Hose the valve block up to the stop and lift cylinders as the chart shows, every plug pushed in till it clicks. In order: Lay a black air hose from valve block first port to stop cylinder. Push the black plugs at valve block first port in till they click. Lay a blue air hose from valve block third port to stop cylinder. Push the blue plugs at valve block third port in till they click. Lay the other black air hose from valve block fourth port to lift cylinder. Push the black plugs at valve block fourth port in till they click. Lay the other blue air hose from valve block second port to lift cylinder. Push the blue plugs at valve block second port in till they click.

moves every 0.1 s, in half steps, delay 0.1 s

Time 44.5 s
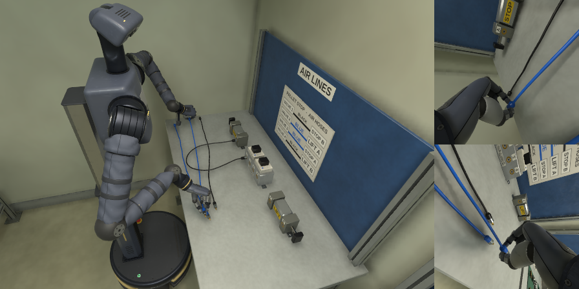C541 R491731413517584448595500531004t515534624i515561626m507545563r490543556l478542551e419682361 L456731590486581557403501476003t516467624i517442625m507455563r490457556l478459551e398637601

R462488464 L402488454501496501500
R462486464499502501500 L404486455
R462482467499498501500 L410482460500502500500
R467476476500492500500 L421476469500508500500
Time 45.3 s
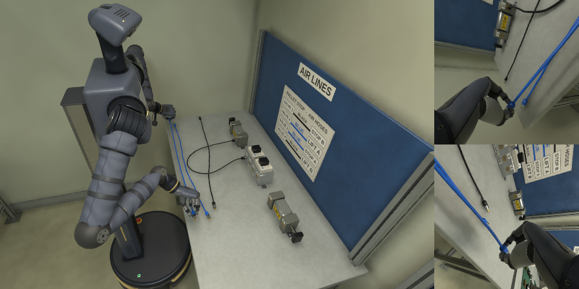C541 R486723406520583449593500537004t515534624i515560626m507545563r490543556l478542551e418671350 L436722579489581558402500481003t516467624i516442625m507455563r490457556l478459551e389630601

R600490544500478500500e578534521 L605490523500524500500t501493498i501507498
R598496546500476500500t501512496i502487496e581528521 L605496523500522500500t501490497i501509497
R597500544500478500500t501514496i502485495e578526523 L604500525500522500500t501488497i502512496
R599504543503478500500t501516495i503484494 L604504525500522500500t501487496i502514495
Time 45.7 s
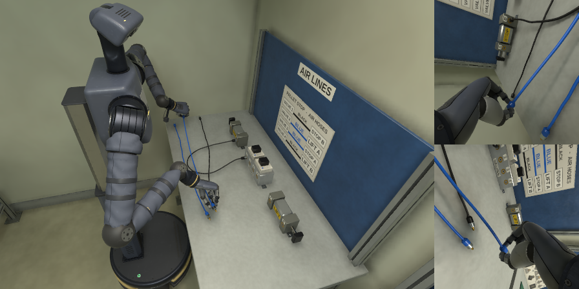C541 R508721416528583452586500551004t515534624i515560626m507545563r490543556l478542551e435679356 L459721584498581559400499498003t516467624i516442626m507455563r490457556l478459551e393631602

R598506546503476500500t501518494i503482493 L605506523499524499500t502485495i503516494
R597508550500474500500t502520493i503480492 L605506520499524499500t501483494i503518493e537516502
R591508555500472500500t503521492i504480492 L603506517500528500500t501482493i503518492e541516500
R585508561503468500500 L599506513500534500500t502481493i504520492e540514499
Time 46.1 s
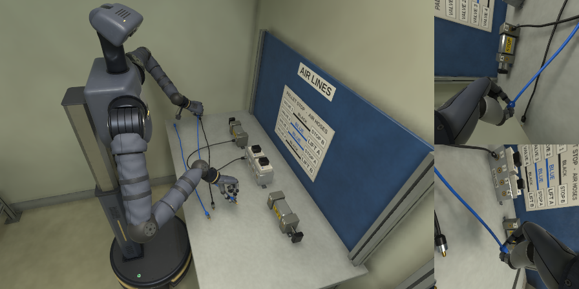C541 R529723427536583458575501566003t515534624i516560626m507545563r490543556l478542551e451682363 L482723588509581558401499516002t516466624i516442625m507455563r490457556l478459551e401635602

R572508564503464500500 L586506505499536499500
R556506565501460499500 L574504498499538499500
R540506564501460499500 L558504493499538499500
R525506563503460500500 L549504488499538499500
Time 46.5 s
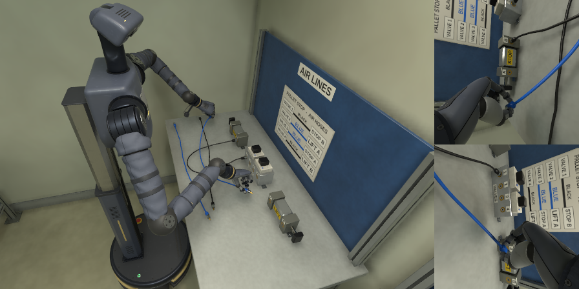C541 R543724441547583469554501584002t514535624i519560626m507545563r490543556l478542551e464681368 L500724588525581553410500543001t514465624i522443626m507455563r490457556l478459551e407637601

R514504563501460501500 L538504485500538500500t506481493i498520491
R506504563501462501500 L532502482500540500500
R499504561503462500500t505519493i500479491 L525502480500540500500
R493504561501460499500 L518502478500538500500t507483494i496519492
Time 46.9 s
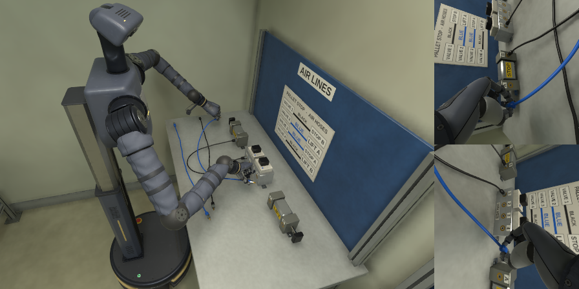C541 R545725455553583485528500596003t514535624i517560626m507545563r490543556l478542551e473678371 L507725584539581544426499567001t514465623i524443626m507455563r490457556l478459551e412636601

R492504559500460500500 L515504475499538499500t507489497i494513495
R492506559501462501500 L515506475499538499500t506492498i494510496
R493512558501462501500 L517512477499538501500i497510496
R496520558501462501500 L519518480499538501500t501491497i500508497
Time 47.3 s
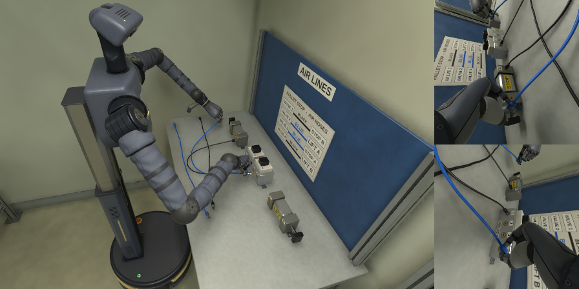C541 R543726469555583500499500600003t516534624i515560625m507545563r490543556l478542551e482674375 L511726578550581531448500585003t519467624i516443625m507455563r490457556l478459551e419633601

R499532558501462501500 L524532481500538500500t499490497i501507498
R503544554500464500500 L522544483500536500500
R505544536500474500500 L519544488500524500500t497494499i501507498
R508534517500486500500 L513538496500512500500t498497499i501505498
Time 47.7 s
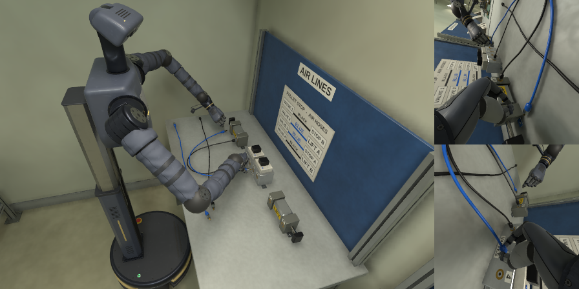C541 R544735480554583514475500597003t516534624i515560625m507545563r490543556l478542551e490671384 L516734574556581517470500595000t518460622i517448624m507455563r490457556l478459551e430637597

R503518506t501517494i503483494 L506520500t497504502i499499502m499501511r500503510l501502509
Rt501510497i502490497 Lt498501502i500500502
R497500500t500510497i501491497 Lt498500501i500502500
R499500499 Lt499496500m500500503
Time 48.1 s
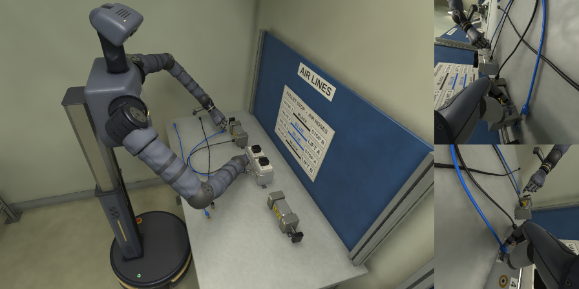C541 R544737481553583515472500596004t516534624i516560626m507545563r490543556l478542551e491671386 L517737574557581516472500596000t515462624i517448626m506456573r490460565l479461560e432639596

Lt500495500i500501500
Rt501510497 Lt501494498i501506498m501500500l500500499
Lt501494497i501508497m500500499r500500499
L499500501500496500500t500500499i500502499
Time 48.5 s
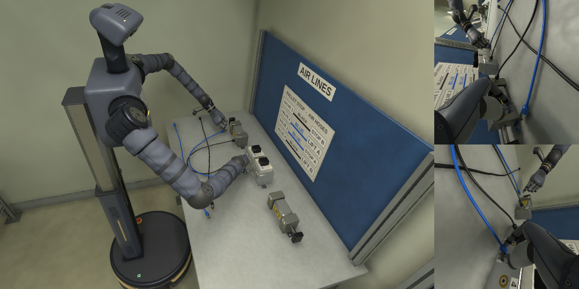C541 R545737481553583515473500596004t516534624i515561626m507545563r490543556l478542551e491671386 L517737574557581517472500596000t515460624i517449625m506457574r490460566l479461559e431639596

L497500503500490500500t500508500i499490500r499500500
L497502506500484500500t500511500i498485500m500500501r500500501l500500501
L497502506500478500500t500510500
L497504506500474500500
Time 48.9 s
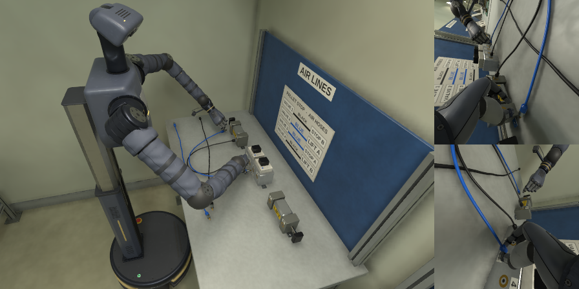C541 R545737481553583515473500596004t516534624i515561626m507545563r490543556l478542551e491671386 L517737575554581523461500592008t515470624i515437625m506456574r490460566l479461560e429641597

R500500500 L497510508500472500500
L497526508500474500500
L497538506500480500500
L497536503
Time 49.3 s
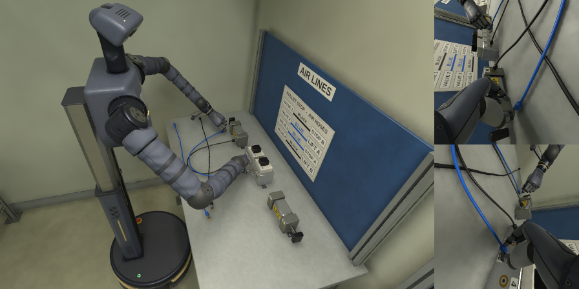C541 R544737481553583515473500596004t516534624i515561626m507545563r490543556l478542551e491671386 L516742577549581532445500583011t515472624i515435625m506456575r490460566l479461560e424648596

L499528501501496499500t500496500i500504500
L500516500
Rt500509497i502489497 Li500504500
L500500500t500497500i500504500
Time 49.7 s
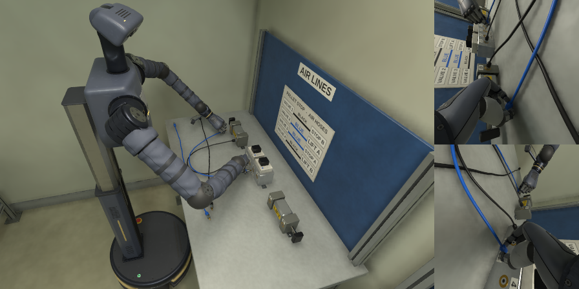C541 R545737481553583515473500596004t516534624i515561626m507545563r490543556l478542551e491671386 L516746578549581533443500582007t515469624i515438625m506457575r490460566l479461560e423652594

Lt500497500i501505500
Lt500499500i500502499
Lt501492498i501509497m500500498r500500498l500500498
L500498500500502500500t502484495i503515494m500500497r500500497
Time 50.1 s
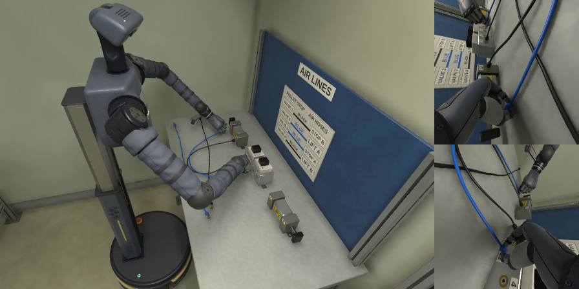C541 R545737481553583515473500596004t515533624i516560626m507545563r490543556l478542551e491671386 L516746578549581533443500582005t515468624i516440625m506456574r490460566l479461559e423652594

L501488499500506500500t502488496i502511496m500500497l501500497
L502478496500512500500t501493498i501506498m500500497r500500497
L503472494500518500500m500500497r500500497l501499497
L505472493500524500500i501507498m500500497r500500497
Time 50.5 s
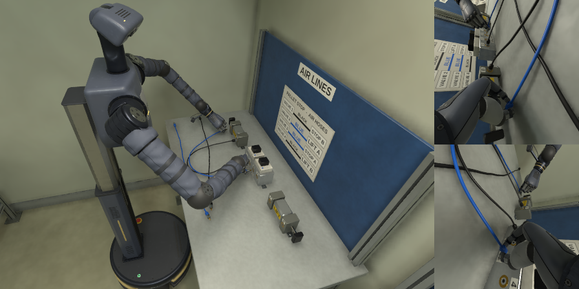C541 R545737481553583515473500596004t515533624i516560626m507545563r490543556l478542551e491671386 L516742577551581529451500587004t515467624i516440625m506456570r490460562l479460556e426647596

L506472492500530500500m500500497r500500497l500500498
L506476492499532501500m500500497r500500497l500500498
L505484493499524501500t501492497i501509497m500500497l500500498
L502492496500514500500t501493498i501507498m500500497r499499498l500499498
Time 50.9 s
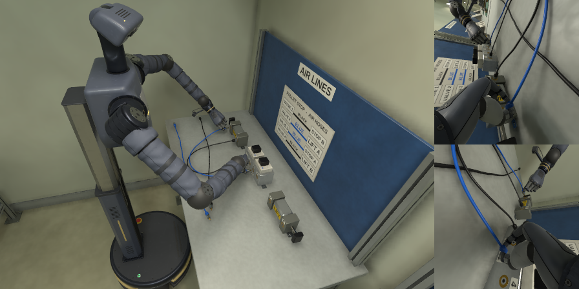C541 R545737481553583515473500596004t515533624i516560626m507545563r490543556l478542551e491671386 L518737575556581518469500595004t515467624i516440625m506456566r491460558l479460553e431640596

L500498497500506500500m500500497l500499498
hold
L500498500m500499498r500499499l500499499
hold
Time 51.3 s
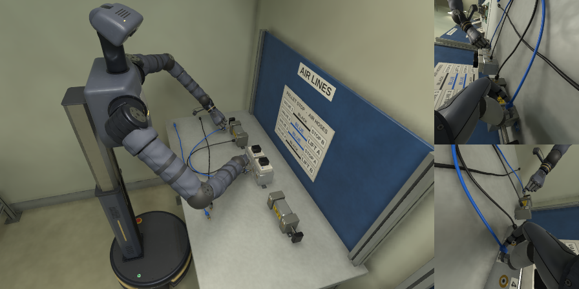C541 R545737481553583515473500596004t515533624i516560626m507545563r490543556l478542551e491671386 L518737574557581516472500596005t516467624i516440625m507456563r490459557l478459551e432640596

R501500501 L500500500
R504500502 L504502499r500498499
R506500503 L507502499
R508502503 L510500499
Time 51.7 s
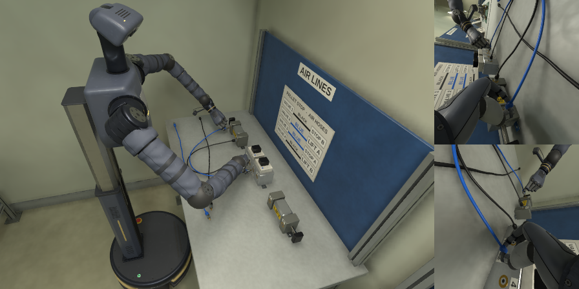C541 R545737481553583515473500596004t515533624i516560626m507545563r490543556l478542551e491671386 L518737574557581516472500596005t516467624i516440625m507455563r490457556l478458551e432640596

R510500502 L510500502
R511498501499498501500 L508498503500502503500
R510498499498496504500 L508498503500504506500
R510498499500494506500 L510496505498506507500
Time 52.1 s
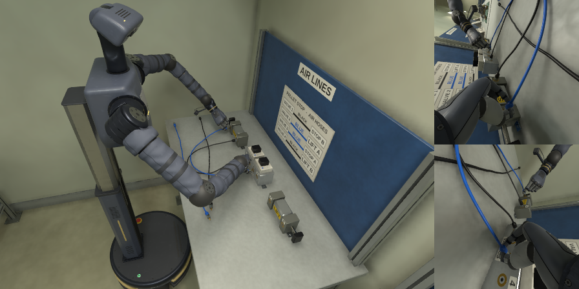C541 R547737481552584515471501596004t515533624i516560626m507545563r490543556l478542551e493670388 L520737575555582515473500596005t516467624i516440625m507455563r490457556l478458551e435639595

R508498500500496506500 L507496505
R506498500t501512497i501489496 L504498504500502503500t500492498i501509497
Rt501514496i502486495 L504500502t500490497i501511496
Rt501516495i502485494 Lt500488496i501513495
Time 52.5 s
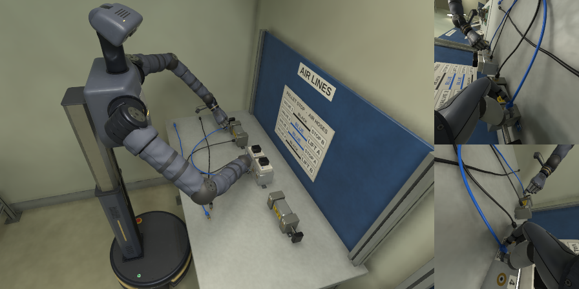C541 R548737481549586516469500595004t515534624i516560626m507545563r490543556l478542551e494669389 L521737575554583513476500597005t516467624i516440625m507455563r490457556l478458551e438638594

Rt502518494i503483494 Lt500486495i502514495
Rt502524491i504477491r499500501 Lt501479492i503520492
R506498500t503532486i506469485 L504500502t502472488i505528487
R507498499t503532485 L506500503i506528486
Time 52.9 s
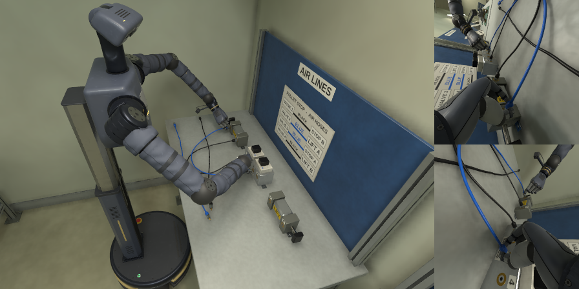C541 R548737481549586516469500595003t516535624i516560626m507545563r490543556l478542551e494669389 L521737575553583513476500597003t516466623i516441625m507455562r490457556l478458551e438638594

R511498501i506469484 L510500505t503471488i506529486
R515500502500500500500r500500499 L514500506
R517500504 L517500506
R518500502 L518500508
